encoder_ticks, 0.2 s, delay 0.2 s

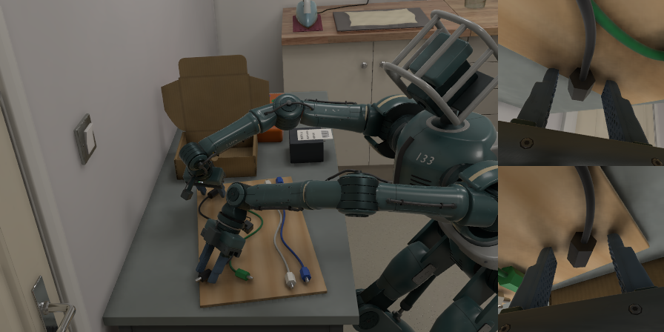R joints 103 19 -128 43 -77 100 -41, 576 -345 825, -27 -43 -86, 84 -55 1, 52. L joints 105 -7 -125 52 -92 65 -96, 669 19 825, 55 22 -81, -37 93 1, 44. Torso joints 228. Base. Camera 793 1119 1730, -19 -85 -49, -96 26 -7
3219,2269,588,2533,1177,3189,1579,52,3239,1974,630,2635,996,2783,953,44,228,0,0,2048

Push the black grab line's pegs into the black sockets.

3216,2267,588,2525,1178,3191,1579,12,3241,1976,629,2641,995,2783,956,4,228,0,0,2048
